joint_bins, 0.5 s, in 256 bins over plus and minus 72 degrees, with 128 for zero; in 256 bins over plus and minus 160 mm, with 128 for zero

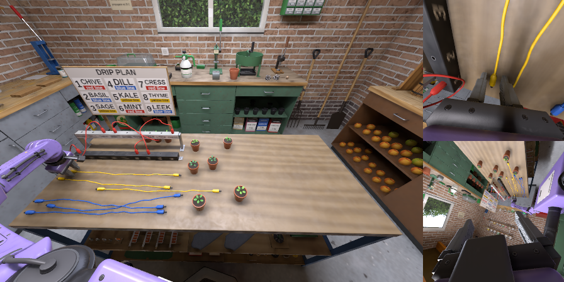R joints 153 83 94 88 98 131 -97, 310 -368 561, 37 78 -51, -89 14 -44, 94. L joints 59 93 102 59 -71 -68 91, 362 808 20, 14 29 -94, -96 -20 -21, 30. Torso joints 705. Base. Head 15 42. Camera 130 21 607, 72 19 -67, 26 -97 0

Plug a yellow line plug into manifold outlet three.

128 128 128 128 128 128 128 255 129 129 129 129 128 126 129 1 128 128 128 128 128 128
